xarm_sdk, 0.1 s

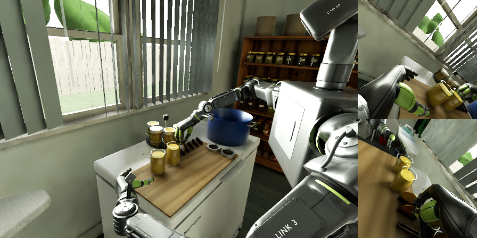R 459 -333 74, 13 9 -99, 83 54 16, 0, tips 15 40 124, 24 53 126, 7 53 124, -10 40 64, -21 39 57. L 564 -9 70, -24 -95 -21, -97 25 0, 91, tips 15 6 124, 21 -100 126, 4 -100 125, -13 -100 122, -28 -100 105. Base. Camera 309 562 527, 18 -92 -34, -98 -20 4
right.set_servo_cartesian([459.0, -332.6, 74.3, 170.8, -0.2, 123.2])
right.set_gripper_position(0)
right.move_thumb(15.1, 39.9, 124.1)
right.move_index(23.6, 53.2, 126.4)
right.move_middle(6.6, 53.5, 124.4)
right.move_ring(-9.7, 40.0, 63.5)
right.move_little(-20.9, 39.0, 57.2)
left.set_servo_cartesian([564.0, -9.3, 69.7, -179.7, -77.8, -104.7])
left.set_gripper_position(804)
left.move_thumb(15.3, 6.1, 124.4)
left.move_index(21.1, -99.6, 125.7)
left.move_middle(3.8, -99.7, 124.9)
left.move_ring(-12.6, -99.6, 121.9)
left.move_little(-27.8, -99.8, 104.8)
base.move(0.0, 0.0, 0.0)

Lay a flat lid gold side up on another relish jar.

right.set_servo_cartesian([459.1, -332.8, 79.4, 170.8, -0.2, 123.2])
right.move_thumb(16.2, 52.1, 119.5)
right.move_index(22.5, 48.0, 123.1)
right.move_middle(6.2, 49.9, 122.8)
right.move_ring(-9.8, 40.3, 61.3)
right.move_little(-20.2, 39.7, 55.0)
left.set_servo_cartesian([564.0, -9.7, 69.9, -179.8, -77.8, -104.6])
left.set_gripper_position(807)
left.move_index(21.1, -99.6, 125.8)
left.move_middle(3.8, -100.1, 125.0)
left.move_ring(-12.5, -98.8, 121.7)
left.move_little(-27.7, -99.9, 105.0)
base.move(0.0, -0.1, 0.0)
